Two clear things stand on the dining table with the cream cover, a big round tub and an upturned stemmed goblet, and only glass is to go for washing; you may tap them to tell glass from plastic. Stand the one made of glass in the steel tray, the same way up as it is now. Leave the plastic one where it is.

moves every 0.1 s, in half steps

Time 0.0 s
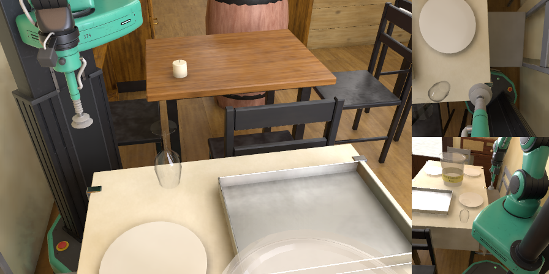C536 R430602409499600499401499484040e416473461

hold
R508500506498500500500
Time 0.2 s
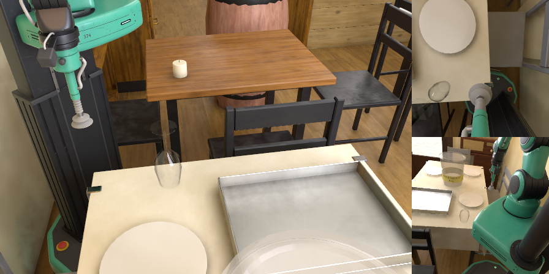C536 R430602409499600499401499484040e416473461

R519500517494502498500
R538500532490504493500
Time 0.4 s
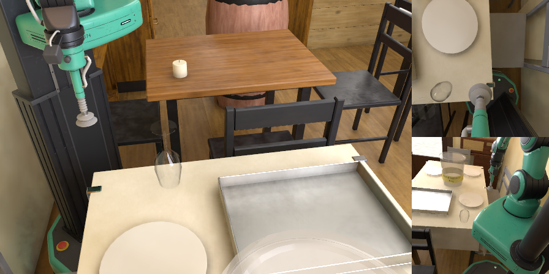C536 R432602410500600497401499485040e416473462

R555502549486506491500
R571504560483506487500
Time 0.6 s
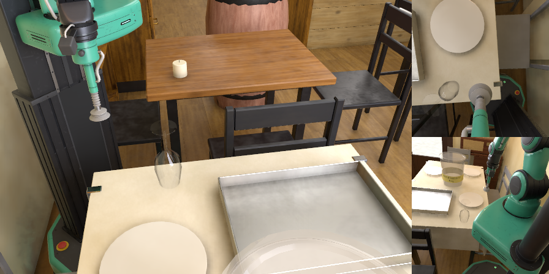C536 R440602417503599490401502487040e418471467

R579508564483506483500
R583514565485504479500
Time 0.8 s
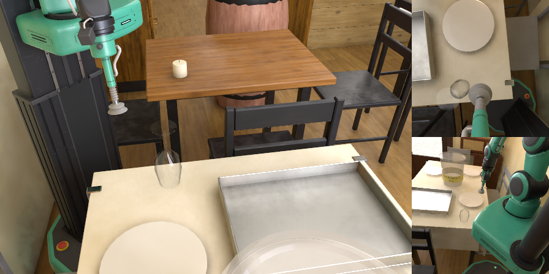C536 R449603424509598483401507489040e419470472

R585520561487504477500
R574524548491504477500
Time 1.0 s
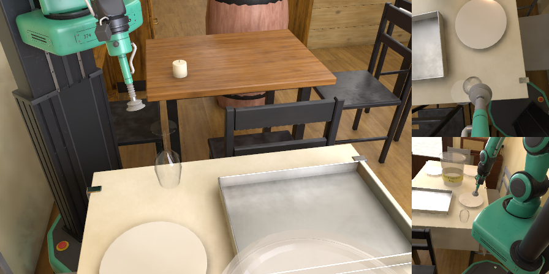C536 R458606430517596478402515490040e421470475

R557526529495506482500
R543528518495506486500
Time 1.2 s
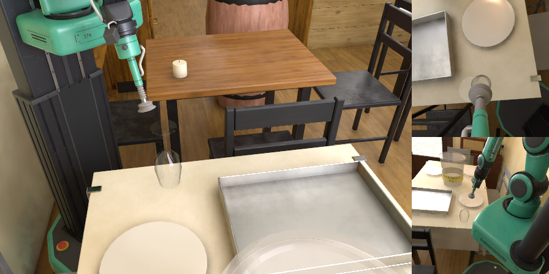C536 R461608432520595477402519491040e424472474

R539526514497506488500
R530524508499506488500
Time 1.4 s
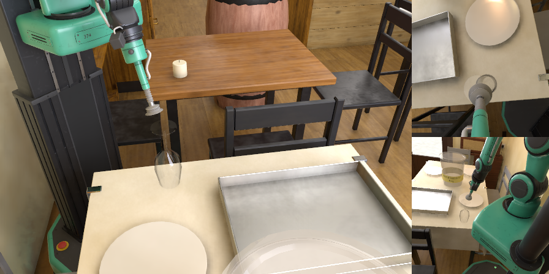C536 R465612433523594474403522493040e427474474

R520522501499506490500
R510514501498504494500
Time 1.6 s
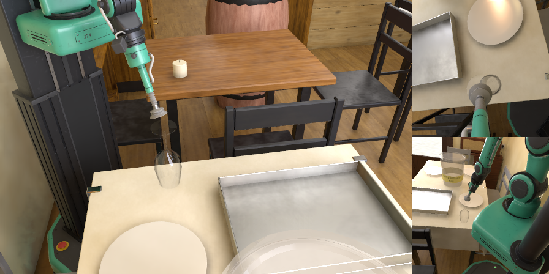C536 R468615433526593473404526496040e428477473

R502506500e447542551
Re443538555
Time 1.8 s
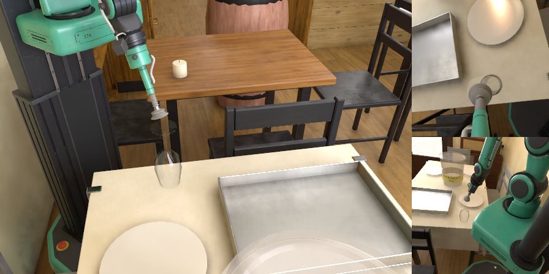C536 R468615433527592473404527496040e429477473

Re441538555
hold
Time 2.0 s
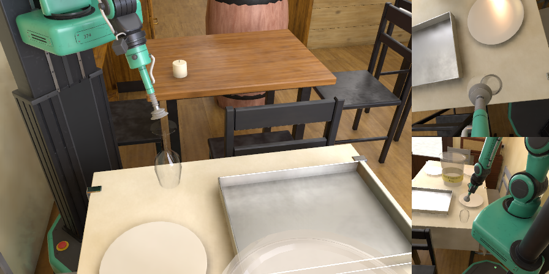C536 R468615433527592473404527496040e429477473

hold
R504510492
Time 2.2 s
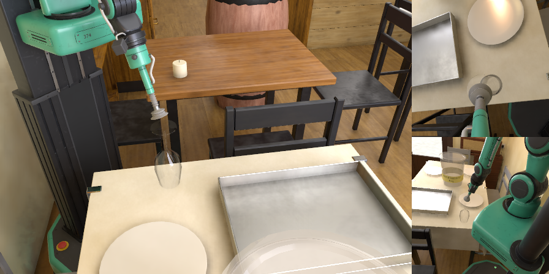C536 R468615433527592473404527496040e429477473

R511520489
R511526487
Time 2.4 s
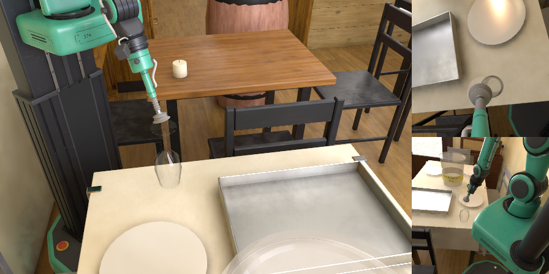C536 R470618432527592473404527496040e431479471

R509526488
R507524490
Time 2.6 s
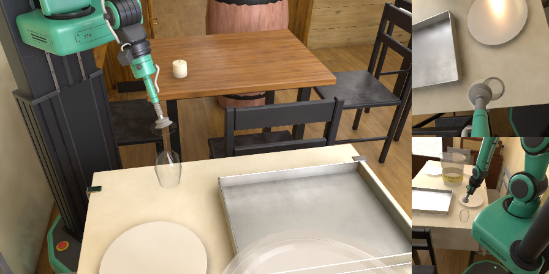C536 R471621431526593473404526496040e433481469

R504522494500500498460
R502516496
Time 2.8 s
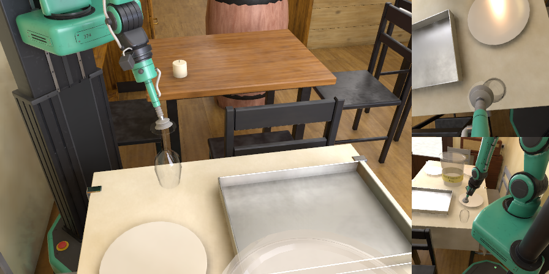C536 R471623430527592473404527496040e435483467

R500512496
hold
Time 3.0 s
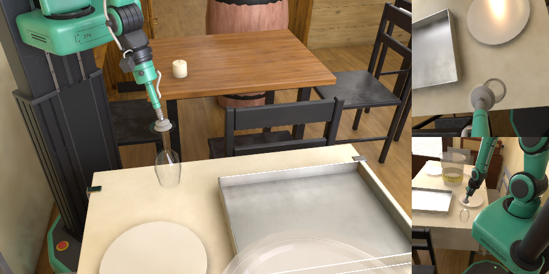C536 R471623430526593474404526496000e435484466

R500504498
hold
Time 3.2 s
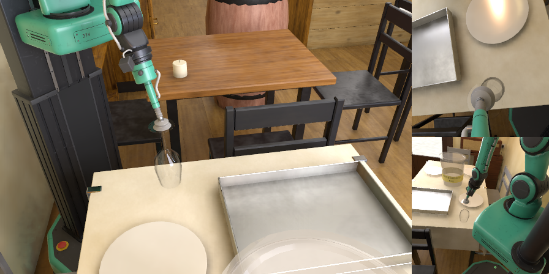C536 R471623431526593474404526496000e436484466

hold
hold
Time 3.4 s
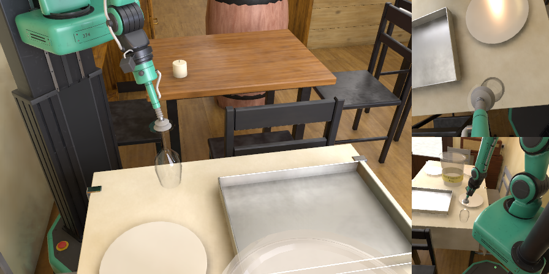C536 R471623430526593474403525496000e436484466

hold
hold
R502490496
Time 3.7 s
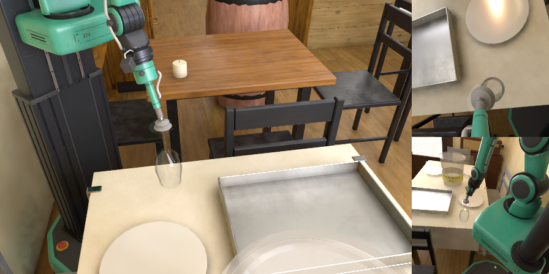C536 R471623430525593474403525496000e436484466

R502476496
R502456496494500494500
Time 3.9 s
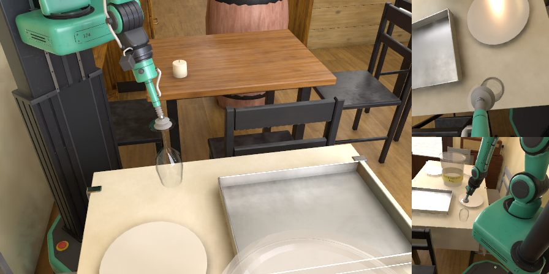C536 R471621430527593473404526496000e435483467

R506440494494500494500
R525430485494498494500
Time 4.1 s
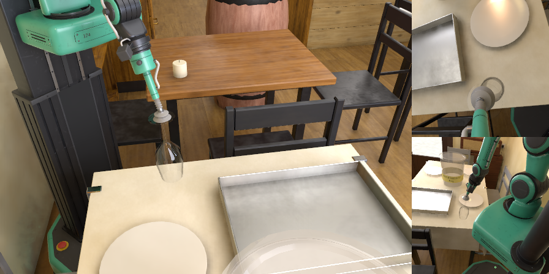C536 R472615430528592472404528496000e431479471

R545432476494494494500
R570452466494492496500
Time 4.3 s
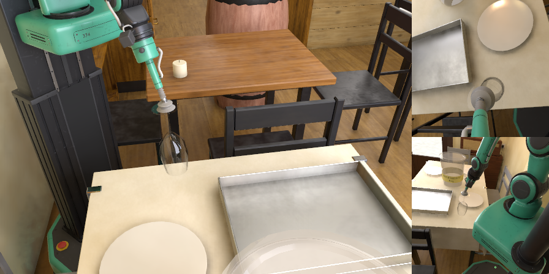C536 R474609429529591471404529494000e428476474

R586474457496492496500
R595490453498492496500
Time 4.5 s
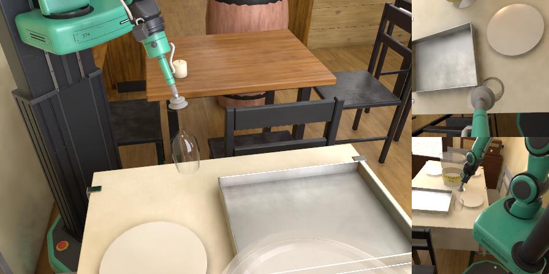C536 R485604424531591471405529490000e431477473

R597496453498494496500
R595500455498494496500
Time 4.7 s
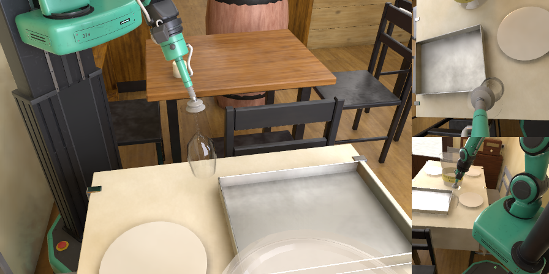C536 R495604419532591472405529488000e436479469

R595500455496494496500
R595498455498494498500
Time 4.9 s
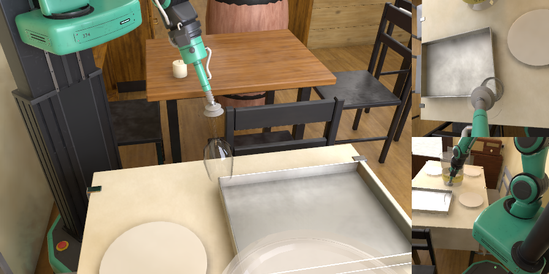C536 R505604414532591473405530486000e442483466

R595498453500494500500
R597502451504496504500
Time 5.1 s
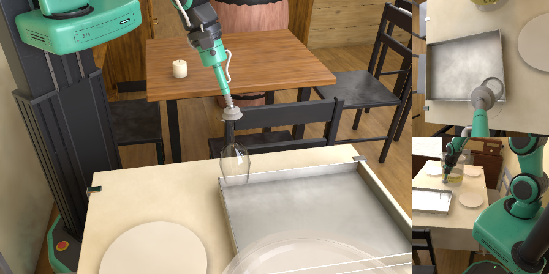C536 R515603410532591475405528484000e447488463

R595508453508496506500
R584526459508496508500
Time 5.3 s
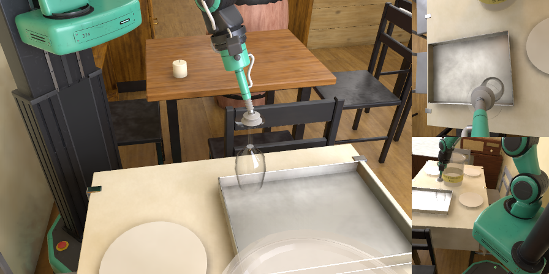C536 R522604406529593477405526484000e454495459

R568546466504496506500
R541558478502498502500
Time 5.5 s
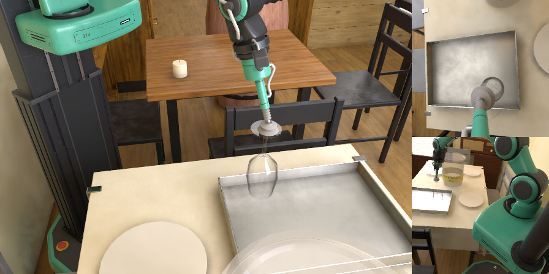C536 R532609402524595482404521483000e460505455

R519556489
R506544494
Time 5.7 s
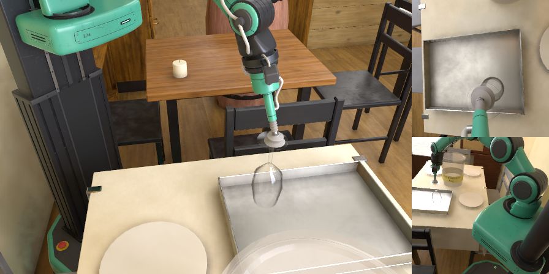C536 R534616401523596483404521483000e463511454

R502530496
R502514496
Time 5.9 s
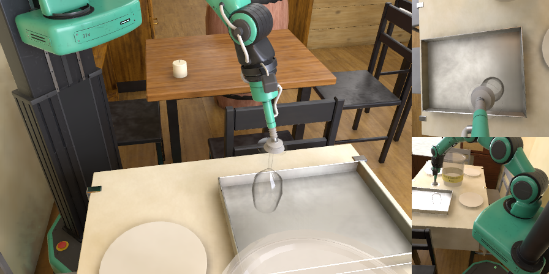C536 R534619401524595482404521483000e464513453

hold
hold
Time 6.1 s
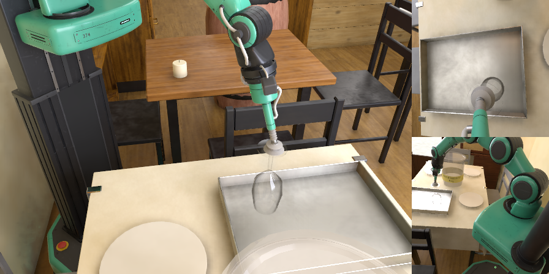C536 R534620401524595482404521483000e464513453

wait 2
R502502494
R502502492
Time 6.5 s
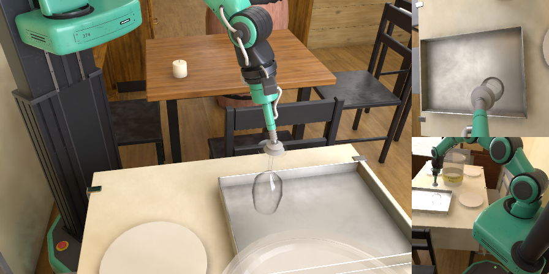C536 R534620400524595482404521483000e464513453

R502502492
hold
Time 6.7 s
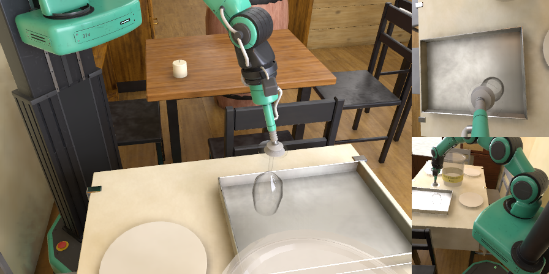C536 R534620400524595482404521483000e464514453

R502500496
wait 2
R502504496
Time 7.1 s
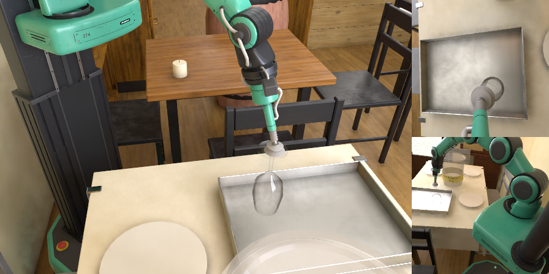C536 R534620400524595482404521483000e464514453

R502510496
R500512496
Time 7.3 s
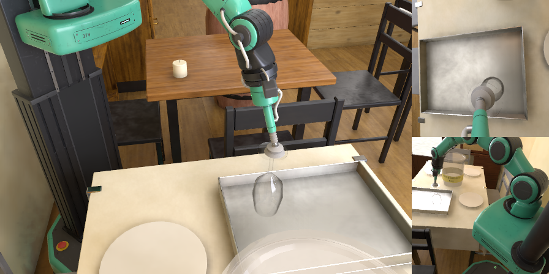C536 R534621400524595482404521483000e464515452

R500512498
R500512498
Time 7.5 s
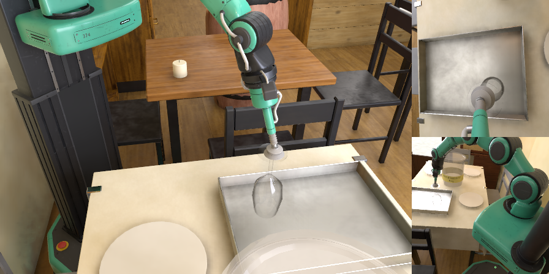C536 R534622400524595482404521483000e464515452

R502514498
R500500498
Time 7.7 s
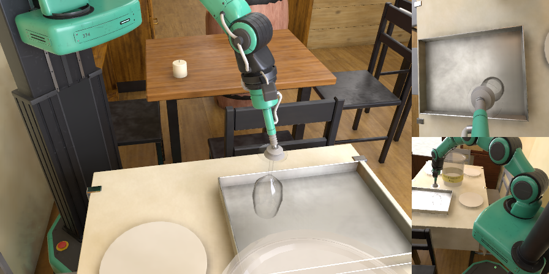C536 R534622400524595482404521483000e464516452

R500500498
hold
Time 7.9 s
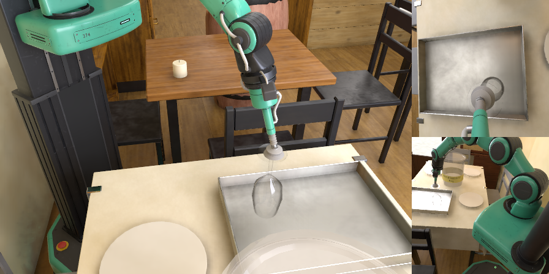C536 R534622400524595482404521483000e464515452

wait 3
R502500496498500498530
R502500496500500500500
